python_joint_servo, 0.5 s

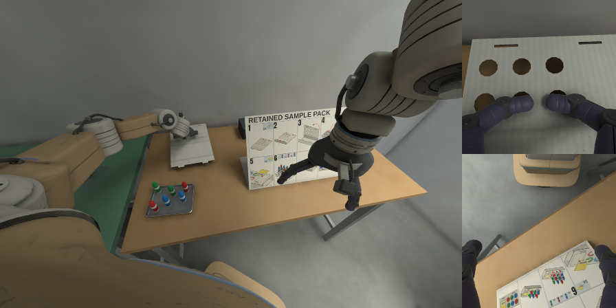R joints 132 -1 -107 95 -68 39 97, 344 -47 263, 0 0 -100, 0 100 0, 126, tips 0 -74 146, 0 74 147. L joints 63 49 -72 65 -40 -45 -149, 577 547 48, 53 45 -72, 65 -76 0, 12, tips 0 15 130, 0 -13 130. Torso joints 499. Base. Camera 95 39 571, 63 31 -71, 44 -90 0
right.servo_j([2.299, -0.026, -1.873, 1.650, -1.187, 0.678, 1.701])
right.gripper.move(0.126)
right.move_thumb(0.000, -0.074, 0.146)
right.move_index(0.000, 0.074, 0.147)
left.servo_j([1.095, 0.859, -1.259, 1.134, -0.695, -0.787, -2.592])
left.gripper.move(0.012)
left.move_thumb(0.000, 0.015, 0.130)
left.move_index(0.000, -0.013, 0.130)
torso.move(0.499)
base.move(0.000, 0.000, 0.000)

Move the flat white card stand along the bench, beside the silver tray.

left.servo_j([1.115, 0.866, -1.242, 1.151, -0.742, -0.798, -2.578])
left.gripper.move(0.000)
left.move_thumb(0.000, 0.008, 0.126)
left.move_index(0.000, -0.002, 0.124)
